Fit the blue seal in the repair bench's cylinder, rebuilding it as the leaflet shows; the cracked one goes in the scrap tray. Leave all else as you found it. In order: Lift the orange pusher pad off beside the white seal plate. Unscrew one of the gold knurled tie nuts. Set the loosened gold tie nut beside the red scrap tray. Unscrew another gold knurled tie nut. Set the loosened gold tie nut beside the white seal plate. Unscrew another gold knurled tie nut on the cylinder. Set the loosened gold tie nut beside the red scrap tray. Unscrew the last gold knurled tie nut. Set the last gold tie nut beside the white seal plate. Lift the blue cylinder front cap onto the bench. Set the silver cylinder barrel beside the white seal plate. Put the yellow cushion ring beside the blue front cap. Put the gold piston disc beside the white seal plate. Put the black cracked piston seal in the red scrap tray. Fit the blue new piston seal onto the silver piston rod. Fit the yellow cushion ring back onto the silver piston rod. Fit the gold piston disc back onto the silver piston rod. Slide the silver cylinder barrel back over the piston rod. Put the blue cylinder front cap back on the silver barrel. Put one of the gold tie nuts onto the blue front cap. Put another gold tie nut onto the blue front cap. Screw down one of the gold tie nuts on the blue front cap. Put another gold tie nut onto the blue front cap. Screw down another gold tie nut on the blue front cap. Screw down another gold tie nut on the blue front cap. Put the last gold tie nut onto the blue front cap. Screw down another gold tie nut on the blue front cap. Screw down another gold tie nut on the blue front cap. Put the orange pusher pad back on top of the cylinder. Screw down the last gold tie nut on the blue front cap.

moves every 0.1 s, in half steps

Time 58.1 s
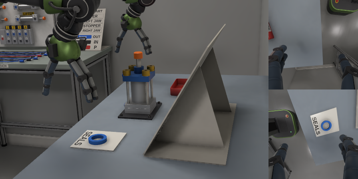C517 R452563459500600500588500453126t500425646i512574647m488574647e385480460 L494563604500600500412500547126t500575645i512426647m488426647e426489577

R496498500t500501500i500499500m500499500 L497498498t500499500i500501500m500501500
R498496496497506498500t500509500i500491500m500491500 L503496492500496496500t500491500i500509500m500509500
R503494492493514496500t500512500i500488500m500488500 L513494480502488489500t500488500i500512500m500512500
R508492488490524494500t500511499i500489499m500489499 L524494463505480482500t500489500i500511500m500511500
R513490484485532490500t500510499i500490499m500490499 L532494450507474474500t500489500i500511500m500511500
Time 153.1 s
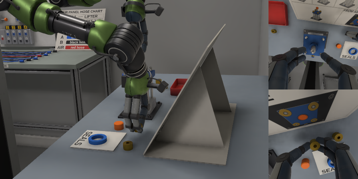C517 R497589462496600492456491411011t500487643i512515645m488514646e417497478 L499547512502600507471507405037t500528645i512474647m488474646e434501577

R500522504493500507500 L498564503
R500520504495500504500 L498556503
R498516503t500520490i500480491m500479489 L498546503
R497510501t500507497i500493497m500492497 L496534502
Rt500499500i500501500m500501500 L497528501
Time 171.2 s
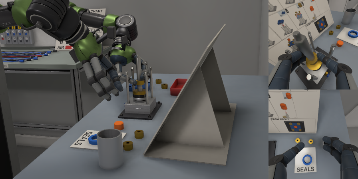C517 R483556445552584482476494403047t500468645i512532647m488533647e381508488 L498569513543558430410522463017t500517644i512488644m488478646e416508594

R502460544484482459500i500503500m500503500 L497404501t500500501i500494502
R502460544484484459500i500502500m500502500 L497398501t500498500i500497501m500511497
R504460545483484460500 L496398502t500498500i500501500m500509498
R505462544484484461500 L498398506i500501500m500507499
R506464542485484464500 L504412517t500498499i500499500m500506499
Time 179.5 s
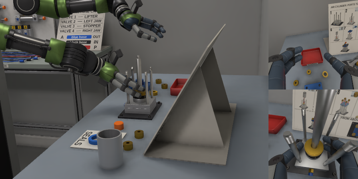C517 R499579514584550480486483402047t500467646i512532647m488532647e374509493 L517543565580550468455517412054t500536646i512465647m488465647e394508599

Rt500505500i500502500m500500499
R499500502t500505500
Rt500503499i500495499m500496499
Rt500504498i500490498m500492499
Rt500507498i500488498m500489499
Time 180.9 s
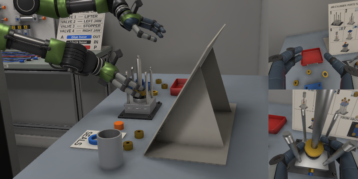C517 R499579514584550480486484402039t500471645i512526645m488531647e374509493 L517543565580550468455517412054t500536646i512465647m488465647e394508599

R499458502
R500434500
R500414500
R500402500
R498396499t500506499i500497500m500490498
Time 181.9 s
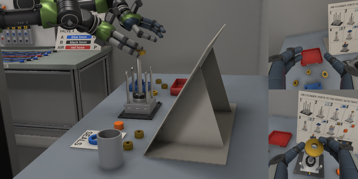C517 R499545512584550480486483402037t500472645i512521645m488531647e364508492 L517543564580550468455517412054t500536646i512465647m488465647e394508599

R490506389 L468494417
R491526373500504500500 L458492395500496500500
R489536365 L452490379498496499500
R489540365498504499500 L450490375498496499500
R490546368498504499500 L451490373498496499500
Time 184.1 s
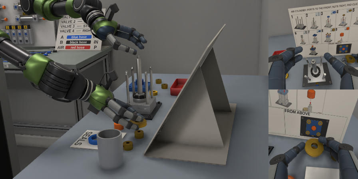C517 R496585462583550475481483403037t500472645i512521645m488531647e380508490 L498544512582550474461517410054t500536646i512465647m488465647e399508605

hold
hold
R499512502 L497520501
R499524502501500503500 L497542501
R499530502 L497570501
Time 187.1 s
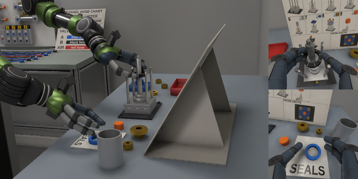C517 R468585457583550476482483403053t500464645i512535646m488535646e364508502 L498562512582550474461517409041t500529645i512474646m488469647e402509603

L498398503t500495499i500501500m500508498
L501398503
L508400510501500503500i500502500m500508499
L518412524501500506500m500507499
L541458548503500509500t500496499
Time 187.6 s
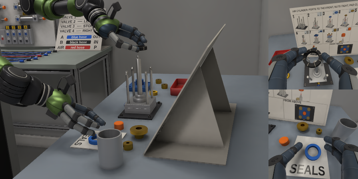C517 R468585457583550476482483403053t500464645i512535646m488535646e364508502 L500542515581552474461516409040t500529645i512476646m488469647e399508605

L560508569504500512500t500497500i500499500m500506499
L576546585505498515500t500498500i500498500m500505499
L581558592504498517500t500499500
L583560594505498518500i500498501
L581562592506500516500t500497499i500499500m500506499
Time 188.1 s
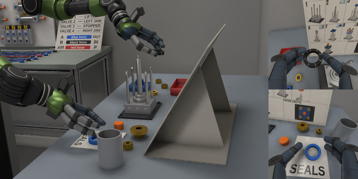C517 R469585457583550476482483403053t500464645i512535646m488535646e364508502 L516552532575562476459515410042t500530645i512474646m488469646e403509600

L581562592506498516500t500494499i500502500m500507499
L581562592505498515500t500493499m500508499
L581560592506498516500i500503500
L581562592506498516500t500495499i500501500m500507499
L579566589506498516500t500497499i500499500m500506499
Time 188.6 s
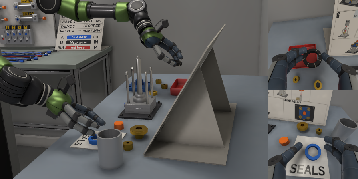C517 R468585457583550476482483403053t500464645i512535646m488535646e364508502 L534566552567571479458513410039t500529645i512476646m488469647e418508596

L570570580505498515500t500498499i500498500
L550570559504498512500t500499500i500497500m500505499
L528566534503500509500t500499500
L509546515t500497500i500499500m500506499
Lt500494499i500502500m500507499
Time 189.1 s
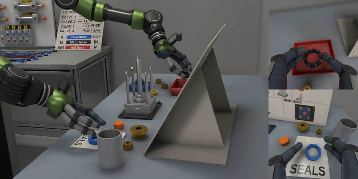C517 R469585457583550476482483403053t500464645i512535646m488535646e364508502 L542579562562576481457512410042t500530646i512473646m488469647e434504596

Lt500492498i500504499m500508498
Lm500508499
Lt500495499i500501500m500507499
Lt500497500i500498501m500506500
Lt500499500m500506499
Li500498500m500505499
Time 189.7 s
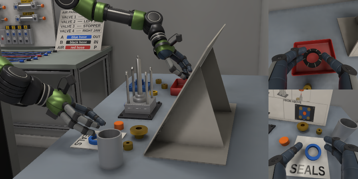C517 R469585457583550476482483403053t500464645i512535646m488535646e364508502 L542580562562576481458513410041t500530646i512475646m488469647e435504596

R498500499 Li500498500
Lm500504499
hold
R498498499 Lt500496499i500501500m500505499
Lt500495499i500502500m500506499
Lt500494499m500507499
Lt500495499
R497508501 L497510501t500497499i500499500m500506499
R497526501 L497526501m500505499
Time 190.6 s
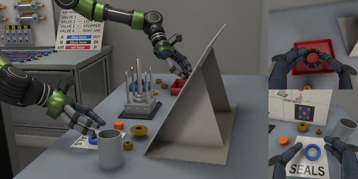C517 R469585457583550476482483403053t500464645i512535646m488535646e364508502 L542580562562576481458513410040t500529645i512475646m488469647e435504596

R497540501 L497542501t500498500i500498500
R497542501 L497546501
R497532501t500505500i500495500m500495500 L497542501t500496499i500501500m500507499
L496532500t500494499i500502500
Rt500505500m500495500 L496526500
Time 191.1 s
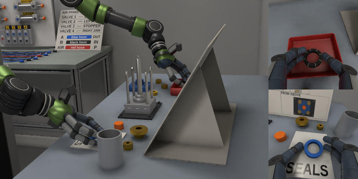C517 R469592457584549476482483403048t500466645i512532646m488532647e367508499 L542589562562576481458512410041t500530645i512475646m488470647e439502596

Rt500502500i500499500m500499500 L498520499t500495499m500506499
Rt500506499i500497499m500496499 L498516499t500498500m500503500
R497506498t500509498i500494499m500494499 Lt500501500i500499500m500501500
Rt500509498m500494499 L498504499502498501500t500502500i500497500m500499500
Rt500508499i500495500m500493499 Lt500504500i500496500m500498499
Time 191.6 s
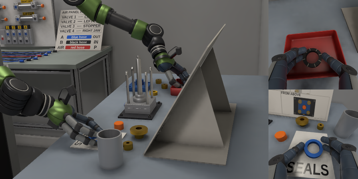C517 R469592457584549476482484403041t500470645i512527646m488530646e368508498 L542591562562576481458512410041t500529645i512475646m488468647e442501595

Rt500508499m500492499 Lt500505500i500495500m500497499
Ri500497500m500491499 Lt500507500i500493500m500496499
Rm500493499 Lt500509501i500494500m500497500
R498504499t500504500i500501500m500494499 Lt500509501m500500501
Rt500502500m500496499 Lt500509501i500497500m500501500
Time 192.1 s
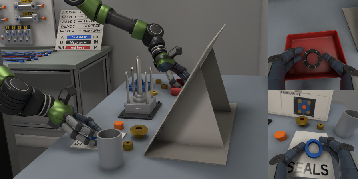C517 R468592457583549476482483403036t500472645i512522645m488529646e368508498 L542591562562576482458512410051t500533645i512467646m488464647e442501595

Ri500503501m500496500 Lt500508501
Rt500500501i500503501m500497500 Lm500501500
Lt500507501
R498500499i500502500 Lt500506501
R498494499m500498500
R500480500 L497492498
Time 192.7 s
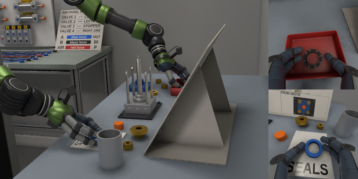C517 R468592457583550476482484403039t500471646i512526646m488529647e367508499 L542591562562576482458512410055t500537645i512465646m488465647e442501595

R499464502t500500499i500501500 L496470500
R499460502 L489454498501506498500t500504501
L478450498499514494500t500497500
Rt500501500 L462462497497524491500t500495500
Rt500503500i500499500m500496499 L449478494493532488500
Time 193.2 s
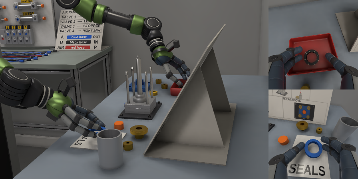C517 R468586457583550476482483403041t500470645i512527646m488529647e364508501 L539584561562575477453513413057t500539646i512465646m488465647e435504596

R497498501 L442490491493538488500t500494500i500508501m500505500
Rt500504500i500498500m500495499 L440496490493542486500t500489500i500509501
Ri500499500m500496500 L438496489493542486500t500494499i500505500m500505500
Rt500502500 L438496489493542486500t500494500i500504500m500505500
Ri500501500m500497499 L437496490493542486500t500499500i500501500m500502500
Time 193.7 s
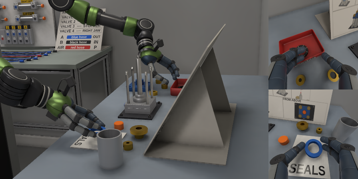C517 R468586457583550476482483403039t500471646i512526646m488529647e364508501 L527583558559567456431515429041t500529646i512472647m488471647e427506598

Rt500501500 L437496490494542487500t500496499i500503499m500502499
L437498490494542487500t500498500i500501500m500503500
Ri500501500 L440496490494542487500t500496499i500502499
Rt500501499m500498500 L447504490494538487500t500494498i500505499m500505499
L458520492497528491500t500501500i500500501m500501500
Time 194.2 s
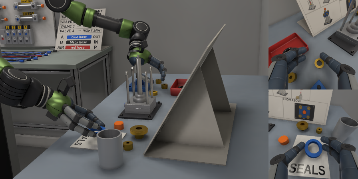C517 R468586457583550476482483403040t500471646i512527646m488529646e364508501 L515582556550560438415519450034t500525645i512475646m488474647e424507599

L473526494497518493500i500499501
Rt500501500
hold
L497500501
hold
hold
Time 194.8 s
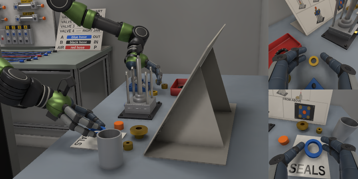C517 R468586457583550476482483403041t500470646i512527646m488529647e364508501 L511585555546557432411522459035t500527645i512475647m488475646e426506599

hold
R509482520 L499514502
R519464541 L501528503500502500500
R533440567 L501534503
R540426583499500502500 L501530503
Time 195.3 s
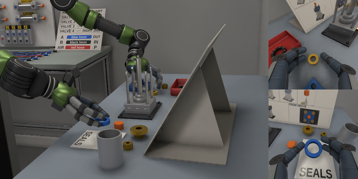C517 R472580464583550475481483403041t500470646i512527646m488529647e360507502 L511590555545557431411522460035t500527645i512475647m488475646e429506599

R545416593 L499524502
R546412599 L497522501t500496500i500505500m500504500
R546410599500498500500 L498514499m500505500
R546412599 Lt500496500i500505500
R547412597 Lt500499500i500501500m500501500
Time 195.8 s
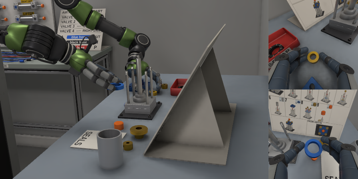C517 R482562485582551475482482403041t500470646i512527646m488529647e352506498 L511593555545557431411522460027t500523645i512480647m488479647e433504600

R549414598500498500500 Lt500496499i500503499m500503499
R550412599 Lt500493498i500505498m500506498
R550412599 Lt500492498i500506498
R549416598502498501500 Lm500507498
R545426593 Lm500508498
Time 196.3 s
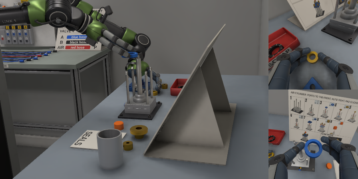C517 R493544506582552475483482403041t500470646i512527646m488529647e358507492 L511593555545557431411522460021t500520644i512485645m488479646e433504599

R533466574501498503500 L497496501i500502500
R521504549 L497486501
R510522525 L497470501
L497458501t500498499i500499500m500507498
L496464500500500500500t500500501i500497501m500506499
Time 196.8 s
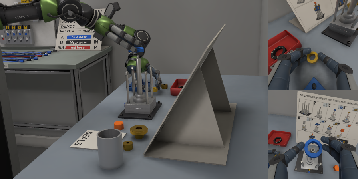C517 R497543514581553476483481403041t500470646i512527646m488529647e364508491 L511588555545558432411522460021t500520644i512486645m488478647e429506599

R496500500
L498492499t500499500m500505499
Lt500496499
hold
hold
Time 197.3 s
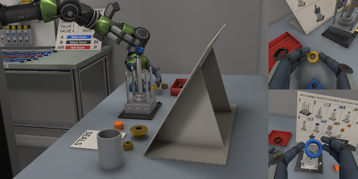C517 R497543514582553476484482403041t500470646i512527646m488529647e364508491 L511587555545558432411522460022t500521645i512484646m488479647e428506599

hold
hold
R496498500 L497498498
R496498500
hold
hold
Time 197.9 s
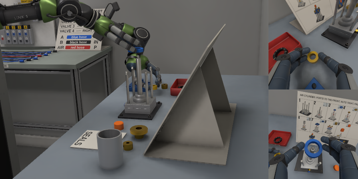C517 R497543514582553476484482403041t500470646i512527646m488529647e364508491 L511587555545557432411522460022t500521645i512484646m488479647e428506599

R504510498 L501480503500492500500
R508524495498500499500 L503458509500482500500
R507550497 L507430514500472500500
R501574498 L510412518500466500500i500501500m500506499
R498594499 L511400519500462500500
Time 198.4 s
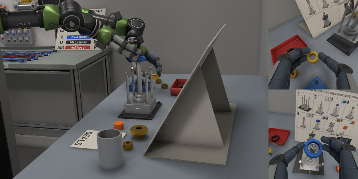C517 R498553514582552476483481403041t500470646i512527646m488529647e366508492 L513575558555558440418522446022t500521645i512484646m488479647e418508599

R498604499 L510396521498460499500t500496499m500506498
R498608499 L510394521498458499500t500495499i500501500m500507498
R497604501 L511394519498458499500
R496584500 L513398520498458499500m500506498
R497558501 L512404518499462497500t500497499
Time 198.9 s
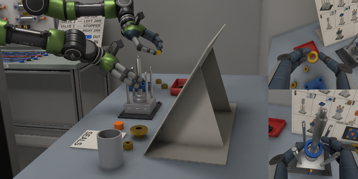C517 R499573513582552475483481403043t500469646i512529646m488530647e371509493 L516554563570558459438521424021t500520645i512485646m488479647e403509599

R496538500 L509418515499468497500t500498499i500499500m500505498
R500526500t500505499i500495500m500494499 L509434513499474497500m500504499
R500522500t500509498i500493499m500492498 L503460509t500499500i500498501
R500518500t500507499i500495499m500494499 L502480504498492499500t500497499i500499500m500505498
R499514502t500501500i500499500m500498500
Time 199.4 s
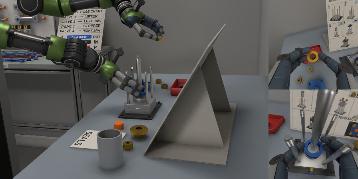C517 R498579513582552476483481403040t500470645i512526646m488530647e374509493 L518543565576557470450522416022t500521645i512484646m488479647e398508599

Rt500498500i500503500m500501500 Lm500505499
Rt500497500i500505501m500502500 Li500501500
Rt500496500i500505500m500503500 Lm500506499
Rt500495500i500505500m500504500
hold
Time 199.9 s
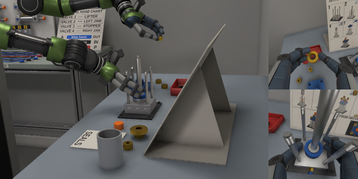C517 R498580514582552476483481403052t500465646i512533646m488534647e374509493 L518543565576557469450521416022t500521645i512485646m488479647e398508599

Ri500503500
hold
Rm500501500
hold
Ri500499500 Lt500498500
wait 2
R498494499
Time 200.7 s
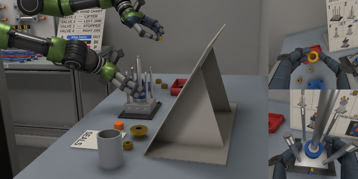C517 R498580514582552476483481403054t500463646i512535646m488536647e374509494 L518543565576557469450521416022t500521646i512485646m488480647e398508599

R498472499
R498444499
R497410501 Li500499500m500504499
R497386501 L497498501t500498499m500503499
R497370501 Li500498500
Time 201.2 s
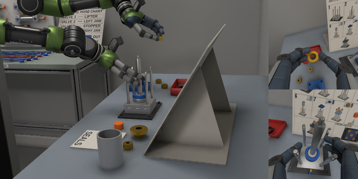C517 R498567514582552476484481403054t500463646i512535646m488536647e369509492 L518543565576557469450521416023t500521646i512484646m488479647e398508599

R498366499
R498364496 Lt500497499i500501500m500505498
R499374490m500500499
R497420457501500498500 Lt500496499
R494476420
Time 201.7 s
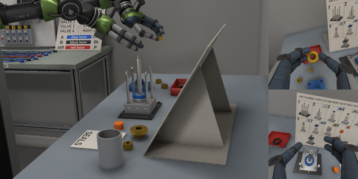C517 R498542513582552476484481403054t500463646i512535646m488535647e365508492 L518543565576557469450521416022t500521645i512485646m488479647e398508599

R491522392501502498500 Lm500505499
R491542380500502496500
R491552378
R491556378
R491558380501502498500
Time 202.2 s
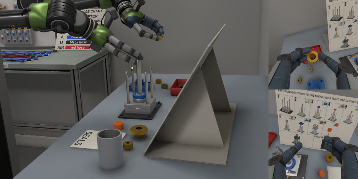C517 R497547490583551476483482403054t500463646i512535646m488535646e363508495 L518543565576557469450521416022t500521645i512485646m488479647e398508599

R492562383
R493574393499502497500 Lt500498500
R492588405
R493604429
R495610452500502500500 Lt500497499
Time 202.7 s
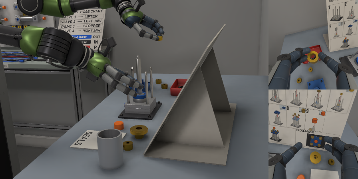C517 R496563467583550476483483403054t500463646i512535646m488535646e371509494 L518543565576557469450521416022t500521646i512485646m488479647e398508599

R496602473
R496582488500502500500
R497550498
hold
hold
